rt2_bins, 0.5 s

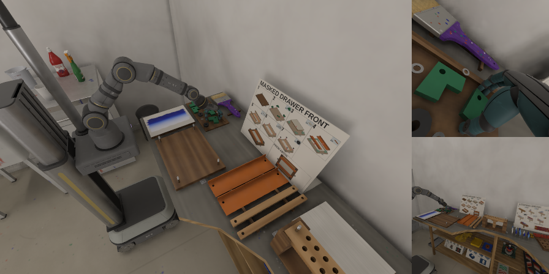R 616 -93 21, 0 0 -100, 95 -32 0, 61, tips 13 2 105, 18 75 105, 3 76 105. Base. Camera 232 -836 703, 29 65 -71, 89 -45 -5

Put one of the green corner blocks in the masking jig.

0 128 128 128 128 128 128 106 128 129 127 128 124 128 128 122 128 128 128 128
